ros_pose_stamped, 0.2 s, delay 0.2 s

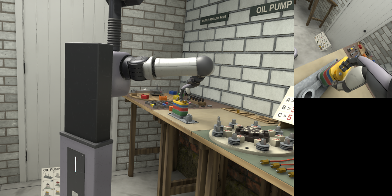R 466 -186 964, 0 0 -100, 30 95 0, 37, tips 13 14 105, 20 63 105, 5 63 105, -8 34 56. Base. Camera -834 -907 1203, 78 60 -16, 62 -78 6
pose: {position: {x: 0.4658, y: -0.1855, z: 0.9635}, orientation: {x: 0.154, y: 0.988, z: 0.000, w: 0.001}}
gripper: {position: 0.0371}
thumb: {thumb_x: 0.0129, thumb_y: 0.0137, thumb_z: 0.1046}
index: {index_x: 0.0205, index_y: 0.0634, index_z: 0.1053}
middle: {middle_x: 0.0048, middle_y: 0.0633, middle_z: 0.1049}
ring: {ring_x: -0.0083, ring_y: 0.0339, ring_z: 0.0556}
base: {forward: 0.0000, left: 0.0000, turn_left: 0.000}

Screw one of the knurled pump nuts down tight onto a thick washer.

pose: {position: {x: 0.4661, y: -0.1855, z: 0.9639}, orientation: {x: 0.171, y: 0.985, z: 0.000, w: 0.000}}
gripper: {position: 0.0269}
thumb: {thumb_x: 0.0131, thumb_y: 0.0195, thumb_z: 0.1046}
index: {index_x: 0.0195, index_y: 0.0584, index_z: 0.1053}
middle: {middle_x: 0.0048, middle_y: 0.0593, middle_z: 0.1049}
ring: {ring_x: -0.0083, ring_y: 0.0341, ring_z: 0.0557}
base: {forward: -0.0001, left: 0.0000, turn_left: 0.000}
